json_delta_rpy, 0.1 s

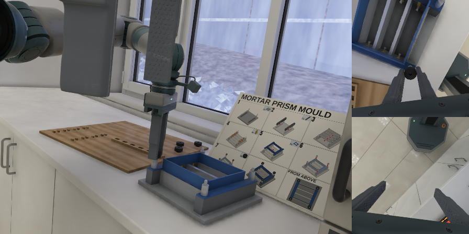R 496 -164 347, 0 0 -100, 0 100 0, 128. L 380 403 100, 0 0 -100, -6 -100 0, 30. Base. Camera 575 -384 361, -19 96 -19, 97 21 13

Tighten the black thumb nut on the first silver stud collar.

{"left": {"position": {"x": -0.1, "y": -0.1, "z": -0.3}, "rotation": {"roll": 0.0, "pitch": 0.1, "yaw": -12.2}, "grip": 0.00}}
